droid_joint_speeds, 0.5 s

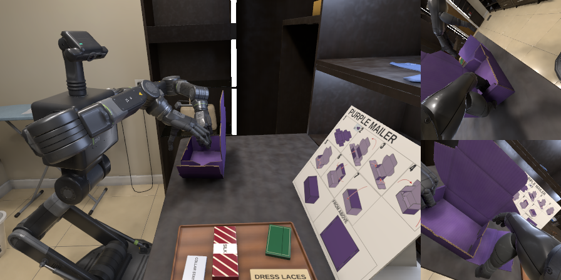R joints 118 44 -92 122 69 -79 76, 472 -109 126, 9 4 -100, 99 10 9, 96, tips 15 -17 120, 21 111 121, 4 112 122, -13 112 119, -28 110 98. L joints 102 50 -92 106 108 -53 -40, 481 114 38, 21 -2 -98, -4 100 -3, 4, tips 15 -38 123, 23 -57 124, 6 -57 125, -10 -43 56, -22 -42 51. Torso joints 229. Base. Camera 665 -903 484, -14 91 -39, 99 13 -4

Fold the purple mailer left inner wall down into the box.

[-0.13, 0.28, 0.19, -0.19, 0.51, 0.46, -1.07, 0.00, 0.000, 0.000, 0.000, 0.000, 0.000, 0.000, 0.000, 0.000, 0.000, 0.000, 0.000, 0.000, 0.000, 0.000, 0.000, 0.00, 0.00, 0.00, 0.00, 0.00, 0.00, 0.00, 1.00, 0.000, 0.000, 0.000, 0.000, 0.000, 0.000, 0.000, 0.000, 0.000, 0.000, 0.000, 0.000, 0.000, 0.000, 0.000, 0.000, 0.000, 0.000, 0.000]
